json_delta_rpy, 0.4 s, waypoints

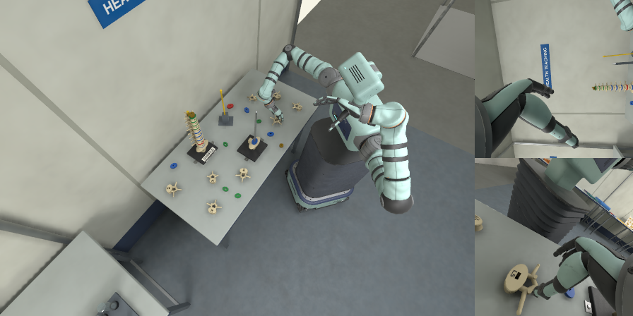R 332 -284 780, -18 -10 -98, -45 89 0, 45, tips 12 0 105, 13 79 105, 5 36 62. L 382 161 1368, 83 -5 -56, -23 88 -42, 81, tips 13 10 103, 18 -89 104, 3 -90 105. Base. Camera 770 598 2056, -8 -46 -89, -97 24 -4

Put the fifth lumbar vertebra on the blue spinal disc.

{"right": {"position": {"x": -14.8, "y": -37.0, "z": -17.6}, "rotation": {"roll": 0.1, "pitch": 0.3, "yaw": 9.6}, "thumb": {"thumb_x": 0.0, "thumb_y": 0.1, "thumb_z": 0.0}, "index": {"index_x": 0.2, "index_y": 0.1, "index_z": -0.1}, "middle": {"middle_x": 0.0, "middle_y": 0.0, "middle_z": 0.1}}, "left": {"position": {"x": 0.0, "y": 0.1, "z": 0.0}}}
